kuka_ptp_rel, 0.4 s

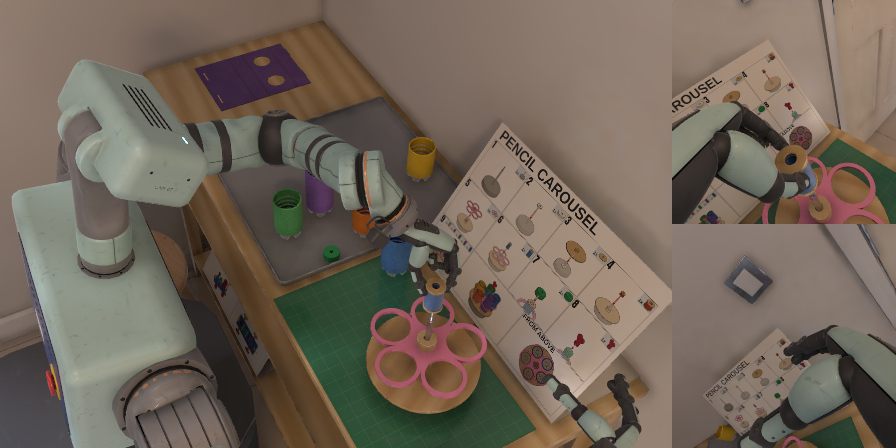R joints 10 79 28 97 -75 66 -131, 495 -403 367, 24 97 -7, 90 -25 -37, 81, tips 13 -10 103, 18 89 104, 3 90 105. L joints 86 19 -47 100 83 -103 110, 472 -142 248, -12 -39 -91, -96 28 0, 13, tips 13 -21 104, 13 -55 105, 6 -38 53. Torso joints 210. Base. Camera 49 -641 1116, 30 58 -75, 89 -45 1

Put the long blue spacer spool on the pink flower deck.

L: PTP_REL {A1 -1.12, A2 -0.19, A3 -0.81, A4 0.29, A5 -1.97, A6 0.82, A7 -0.59}
L: GRIP(0.0)
L: SET_thumb({thumb_x 0.9, thumb_y -0.9, thumb_z -0.9})
